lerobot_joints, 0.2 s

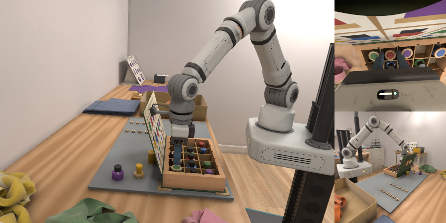R joints -53 40 93 0 47 40, 410 467 59, 0 0 -100, 24 -97 0, 36. Torso joints 452. Camera 286 1101 402, 24 -93 -29, -96 -27 7
{"j1.pos": -53.2, "j2.pos": 39.8, "j3.pos": 92.8, "j4.pos": -0.3, "j5.pos": 47.3, "j6.pos": 39.6, "grip.pos": 33, "t1.pos": 452.0}

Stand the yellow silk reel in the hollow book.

{"j1.pos": -53.2, "j2.pos": 38.6, "j3.pos": 92.5, "j4.pos": -0.3, "j5.pos": 48.8, "j6.pos": 38.6, "grip.pos": 41, "t1.pos": 452.0}
